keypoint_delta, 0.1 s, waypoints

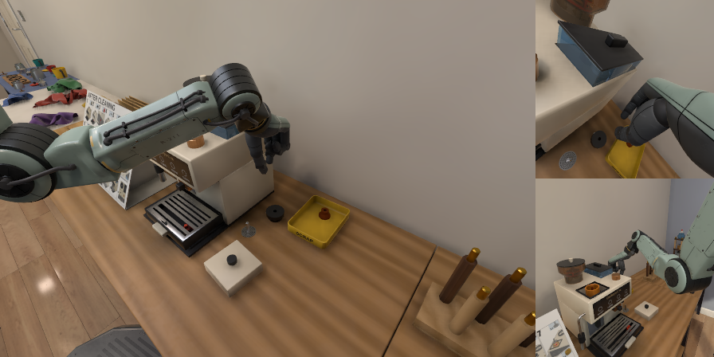R -23 370 556, 2 100 5, 40 -5 91, 9, tips 19 36 149, 21 75 150, 8 52 89, -13 48 80. Camera 1309, -3 60 80, 100 6 0

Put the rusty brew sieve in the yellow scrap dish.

R485447497501500509495501493t500506500i500496500m500501499r500501499
